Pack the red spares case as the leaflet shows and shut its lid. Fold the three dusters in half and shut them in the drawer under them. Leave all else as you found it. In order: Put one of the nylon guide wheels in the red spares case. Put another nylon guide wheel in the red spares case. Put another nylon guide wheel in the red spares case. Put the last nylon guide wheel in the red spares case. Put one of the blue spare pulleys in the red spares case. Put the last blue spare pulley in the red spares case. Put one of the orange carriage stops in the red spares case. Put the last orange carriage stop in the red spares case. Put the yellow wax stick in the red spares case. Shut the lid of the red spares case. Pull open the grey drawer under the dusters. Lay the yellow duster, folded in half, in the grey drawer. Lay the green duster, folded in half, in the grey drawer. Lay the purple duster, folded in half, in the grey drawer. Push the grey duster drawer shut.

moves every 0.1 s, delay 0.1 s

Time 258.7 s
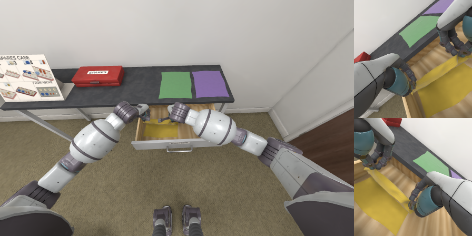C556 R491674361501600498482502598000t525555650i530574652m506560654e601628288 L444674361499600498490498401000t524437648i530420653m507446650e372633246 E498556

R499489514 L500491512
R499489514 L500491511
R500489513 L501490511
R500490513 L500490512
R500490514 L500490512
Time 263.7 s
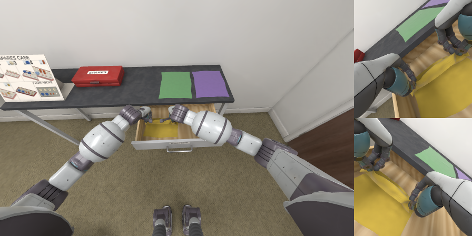C556 R491687365500600498482502598000t525555650i530574652m506560654e598631285 L444688364499600498490498401000t524437648i530420653m507446650e375636245 E498556

R500506488 L500505491
R500506488 L500508494
R500507489 L500510499
R500508492 L500510503
R500510497 L501510506
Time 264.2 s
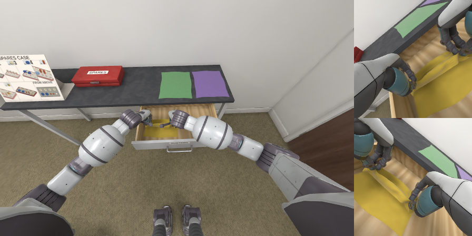C556 R491691359500600498482502598000t525555650i530574652m506560654e599633282 L444693362499600498490498401000t524437648i530420653m507446650e376637242 E498556

R500511503 L500510508
R500511507e498499503 L500509509
R499509508 L500509508
R500508509 L500508507
R500507507 L500507506
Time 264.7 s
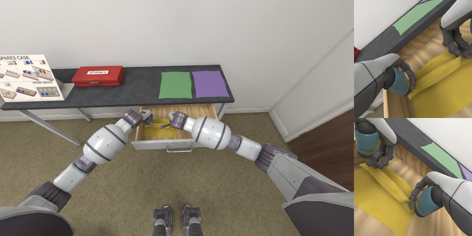C556 R491696362501600498482502598000t525555650i530574652m506560654e598634282 L444698366499600498490498401000t524437648i530420653m507446650e379638245 E498556

R500505506 L500504505
R500503504 L500503503
hold
hold
R500500500
